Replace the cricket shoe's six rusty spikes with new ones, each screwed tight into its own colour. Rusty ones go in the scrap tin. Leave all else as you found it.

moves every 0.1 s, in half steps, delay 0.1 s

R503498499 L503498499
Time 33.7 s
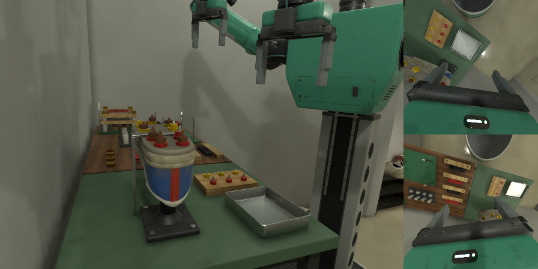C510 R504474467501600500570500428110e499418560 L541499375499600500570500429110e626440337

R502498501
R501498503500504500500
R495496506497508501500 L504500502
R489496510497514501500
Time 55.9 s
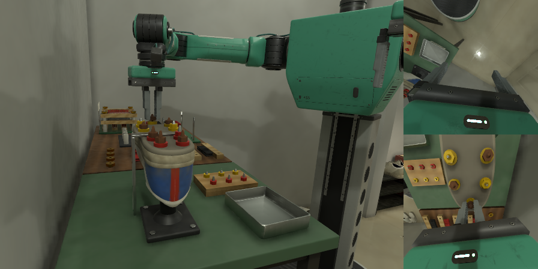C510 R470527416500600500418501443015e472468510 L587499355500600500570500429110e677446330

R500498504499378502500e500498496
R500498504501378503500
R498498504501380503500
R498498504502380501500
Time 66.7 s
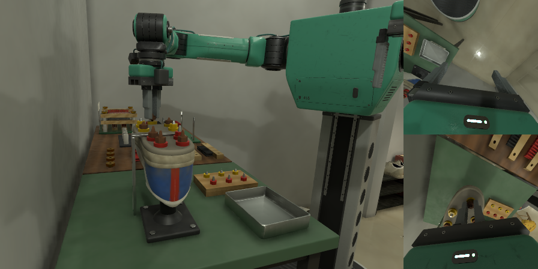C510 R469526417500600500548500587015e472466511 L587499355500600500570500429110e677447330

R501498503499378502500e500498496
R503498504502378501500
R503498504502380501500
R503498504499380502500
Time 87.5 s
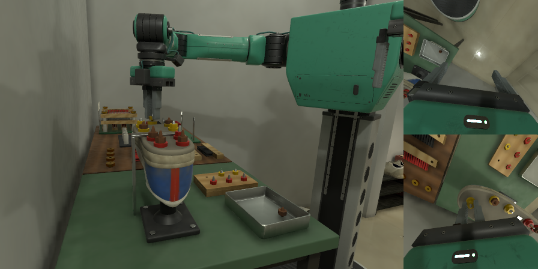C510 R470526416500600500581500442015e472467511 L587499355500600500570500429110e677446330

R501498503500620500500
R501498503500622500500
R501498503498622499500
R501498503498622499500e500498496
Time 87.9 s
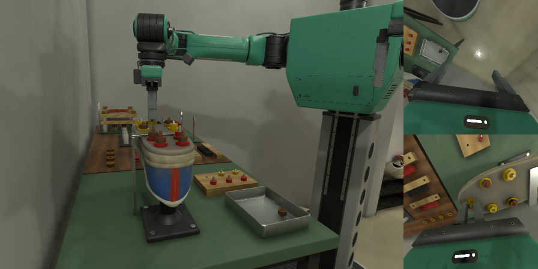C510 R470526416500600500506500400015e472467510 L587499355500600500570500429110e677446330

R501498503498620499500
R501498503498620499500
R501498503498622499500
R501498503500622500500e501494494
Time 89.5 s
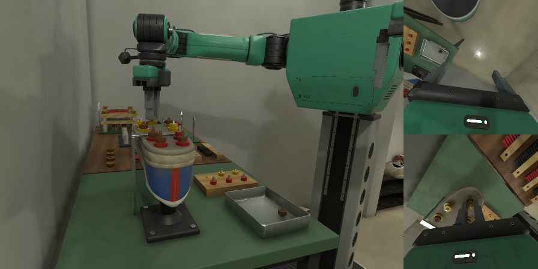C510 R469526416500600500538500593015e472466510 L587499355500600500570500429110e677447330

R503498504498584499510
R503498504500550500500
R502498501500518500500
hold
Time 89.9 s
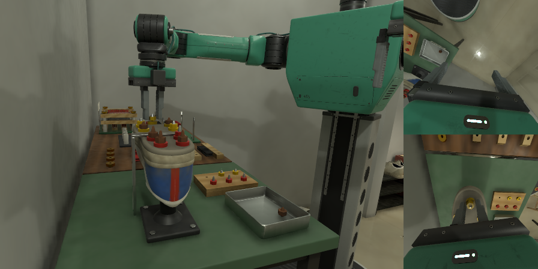C510 R470526417500600500584500554025e472466511 L587499355500600500570500429110e677446330

hold
hold
hold
R501498503500450500500
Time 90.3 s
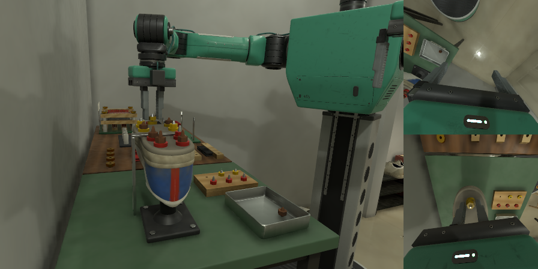C510 R470527417500600500585500553025e472466510 L587499355500600500570500429110e677446330

R501498503500400500500
R501498503500380500500
R502498501500380500500
R502498501501380503500e501496494
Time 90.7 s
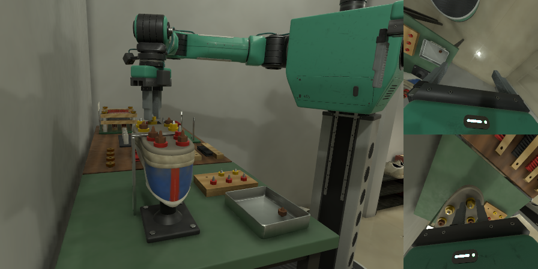C510 R469526417500600500532500595025e472467511 L587499355500600500570500429110e677446330

R502498501501378503500
R501496503500378500500
R501498503500378500500
R501500503500380500500
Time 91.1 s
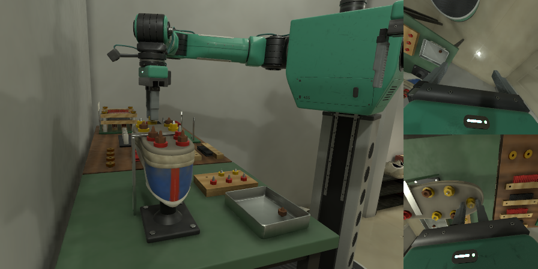C510 R470526416500600500445500584025e472467510 L587499355500600500570500429110e677447330

R502498501500380500500e500502496
R502498501500380500500
R501498503499380502500
R501500503499378502500
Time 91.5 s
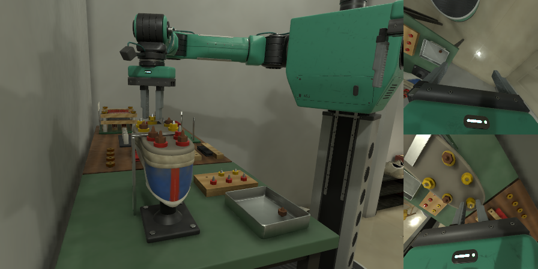C510 R470526416500600500401500510025e472467510 L587499355500600500570500429110e677446330

R501498503499378502500e500498496 Le496500500
R502498501502378501500
R502498501502380501500
R502498501500378500500
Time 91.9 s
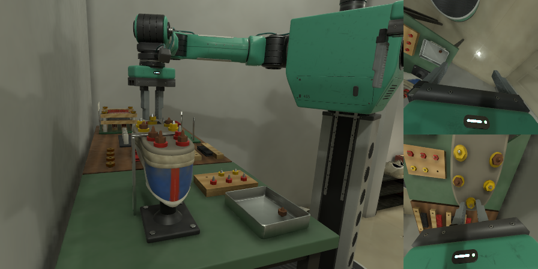C510 R470526417500600500430500428025e472467511 L587499355500600500570500429110e677446330

R501498503500378500500
R501498503500380500500e501496494
R502498501500378500500
R502498501499378502500
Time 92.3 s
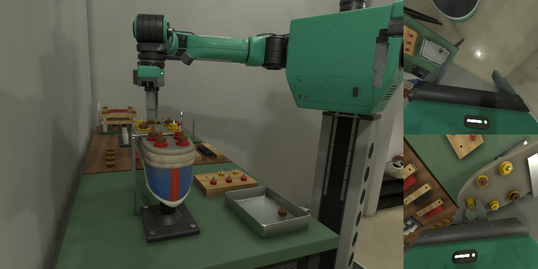C510 R469527417500600500512500401025e472468510 L587499355500600500570500429110e677447330

R501498503499382502500
R501498503502396501500
R502498501502416501500
R502498501500450500500
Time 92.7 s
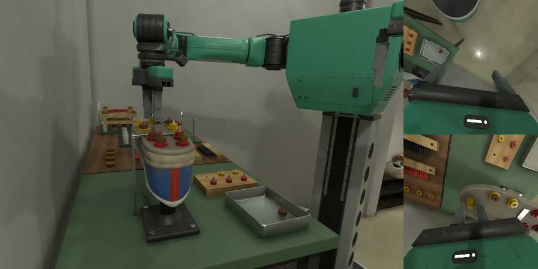C510 R469526417500600500581500441025e472468511 L587499355500600500570500429110e677447330

R501498503500482500475
hold
hold
hold
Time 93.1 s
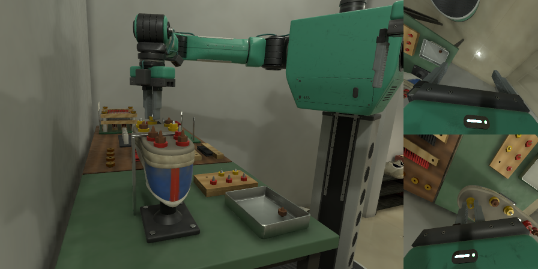C510 R470526417500600500588500453015e472469510 L587499355500600500570500429110e677447330

hold
hold
R502500501500550500500
R502500501500600500500
R501500503498620499500
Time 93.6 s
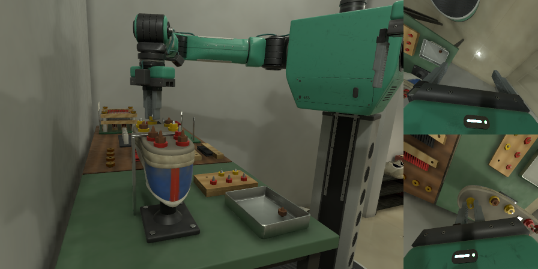C510 R470526417500600500581500442015e472469510 L587499355500600500570500429110e677447330

R501500503498620499500
R501500503500620500500e501494494
R501500503500622500500
R501500503498622499500
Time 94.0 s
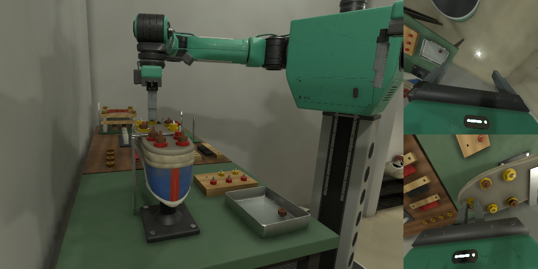C510 R470526416500600500506500400015e472469510 L587499355500600500570500429110e677447330

R501500503498620499500
R501500503500622500500
R501500503500622500500
R501500503498622499500e500498496
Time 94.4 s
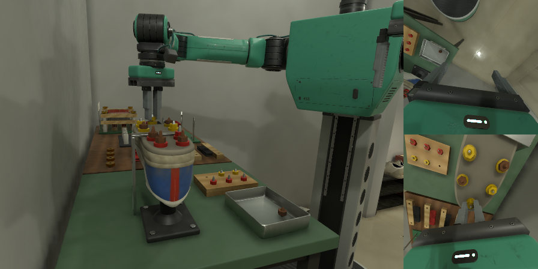C510 R470526416500600500426500433015e472469510 L587499355500600500570500429110e677447330

R500500504498622499500
R502500505500622500500
R502500505500620500500
R503500504500620500500e501496494
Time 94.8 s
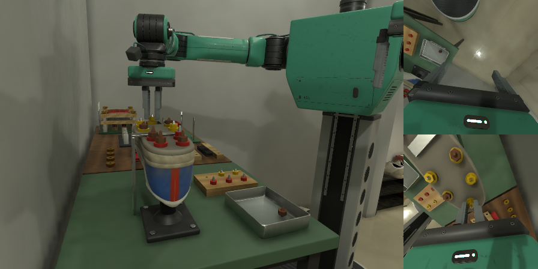C510 R469527416500600500402500517015e472468510 L587499355500600500570500429110e677447330

R503500504501620498500
R503500504499622497500
R503500504498622499500
R503500504500620500500
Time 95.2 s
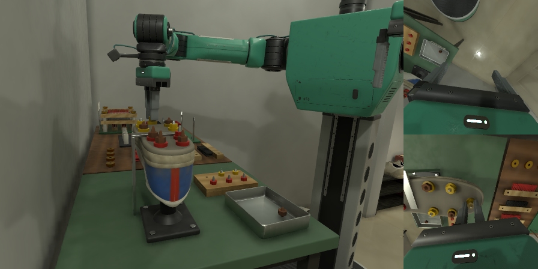C510 R469527416500600500452500588015e472468511 L587499355500600500570500429110e677448330

R503500504501620498500
R503500504499622497500e500496496
R503500504498620499500
R504500502498604499500
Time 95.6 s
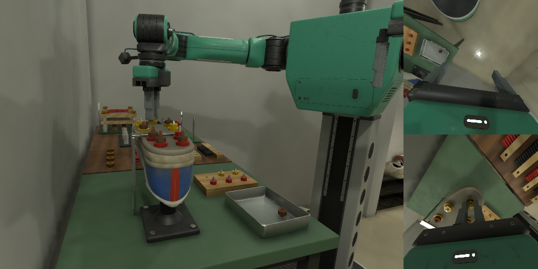C510 R469527416500600500538500592015e472468511 L587499355500600500570500429110e677447330

R504500502501584498510
R504500502501550498500
R504500502498518499500
hold
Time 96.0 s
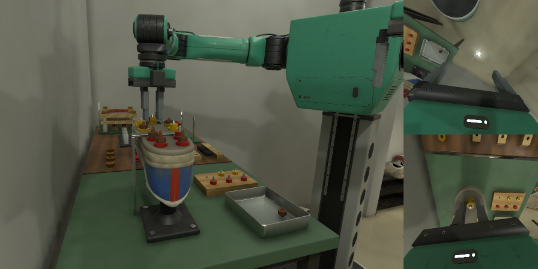C510 R470527417500600501584500554025e472468510 L587499355500600500570500429110e677447330

R501496503
hold
hold
hold
R502498501500450500500
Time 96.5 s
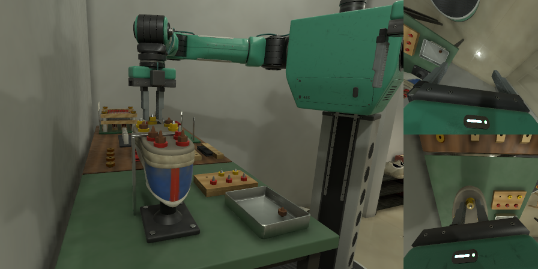C510 R470527417500600500585500553025e472468511 L587499355500600500570500429110e677447330

R502498501502400501500
R501498503501382503500e501496494
R501498503499380502500
R501498503500380500500
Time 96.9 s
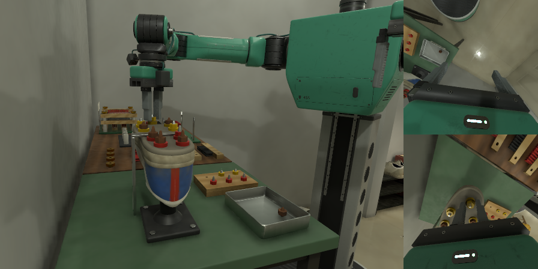C510 R470527417500600500542500591025e472468510 L587499355500600500570500429110e677447330

R502498501500378500500
R502500501500378500500
R502498501499378502500e500498496
R502498501499380502500
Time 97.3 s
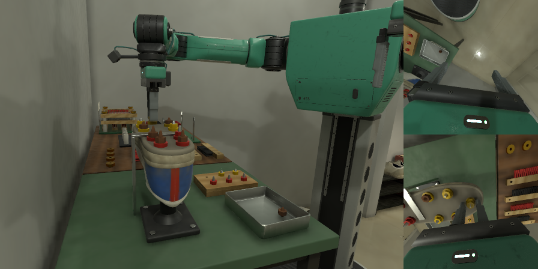C510 R470527417500600500455500589025e472469511 L587499355500600500570500429110e677447330

R501498503501380503500
R501500503502380501500
R502498501500378500500
R502498501500378500500
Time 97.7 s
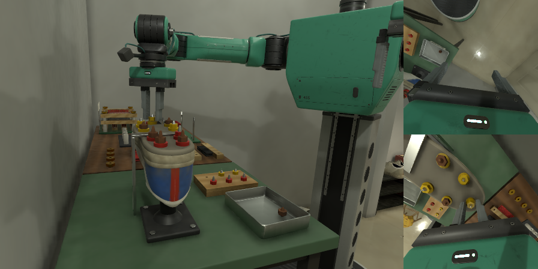C510 R470527417500600500402500521025e472468510 L587499355500600500570500429110e677447330

R501498503500380500500e501496494
R501498503500380500500
R501498503499378502500
R502496501499378502500
